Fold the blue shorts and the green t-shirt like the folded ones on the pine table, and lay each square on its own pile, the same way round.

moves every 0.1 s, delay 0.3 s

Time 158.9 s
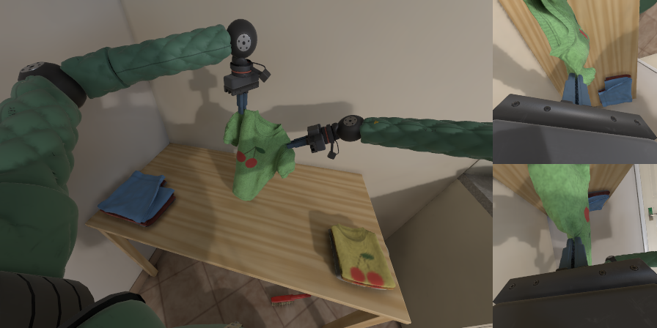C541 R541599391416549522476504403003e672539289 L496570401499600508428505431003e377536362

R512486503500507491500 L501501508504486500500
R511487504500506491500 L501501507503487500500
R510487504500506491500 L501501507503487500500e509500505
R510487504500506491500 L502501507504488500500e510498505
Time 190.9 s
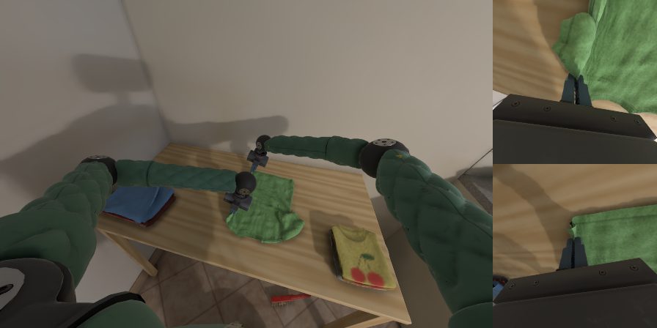C541 R510680438472596508591530472003e601579342 L486673363471595507591530471005e378602354

R507498497502500506500 L513499495502498506500e526495515
R506499497502500506500 L513501495502498506500e526496514
R506500496502500506500 L513502495502499506500e527496514
R506500497502500506500 L512503495502499505500e527495513
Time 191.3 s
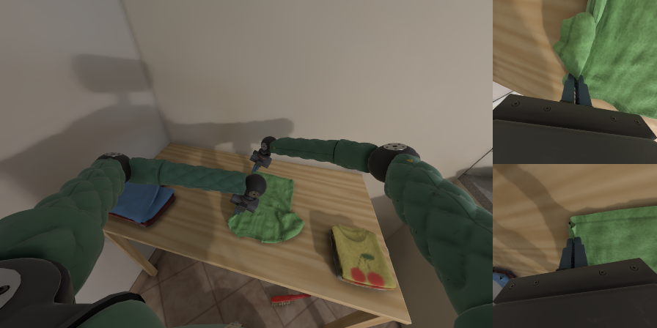C541 R512680438465593510589537473003e607582339 L490673362464593509589537474005e388602360

R506500497502500505500 L512503496502498505500e528490514
R506501497502500505500 L512505495501498506500e532487516
R505502497502500506500 L513506495501498506500e534485516
R507504497502500506500 L513508495502498506500e535486515
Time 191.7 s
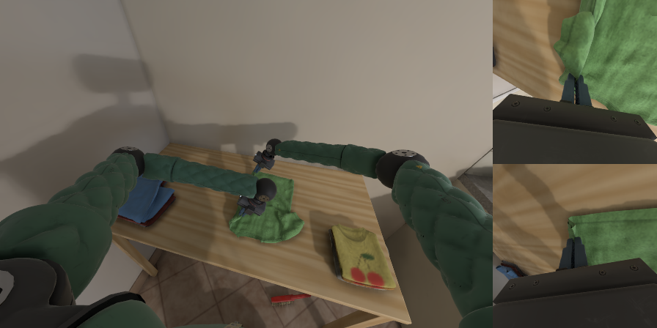C541 R514680437457590513586545474003e613586336 L495675360457589511586545477005e398599365

R507503497502500506500 L513508495502498506500e535485514
R506504496502500506500 L512510495502498506500e537486513
R506504497502501506500 L512510496502498505500e536486511
R506504497502501505500 L511510495501498505500e536488509
